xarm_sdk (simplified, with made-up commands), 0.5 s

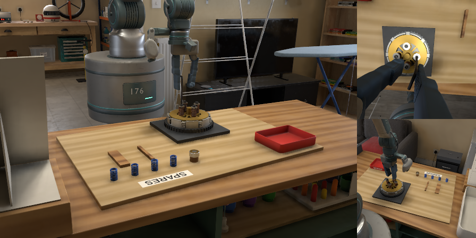R 469 6 163, 8 -3 -100, -26 -97 1, 28. Base. Camera 1462 -563 431, -82 47 -32, 49 87 1
arm.set_servo_cartesian([468.7, 5.6, 162.9, 179.7, -4.8, -14.9])
arm.set_gripper_position(264)
base.move(0.0, 0.0, 0.0)

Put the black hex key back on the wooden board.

arm.set_servo_cartesian([455.9, 0.3, 162.9, 179.3, -4.8, -10.5])
base.move(0.0, 0.1, 0.0)
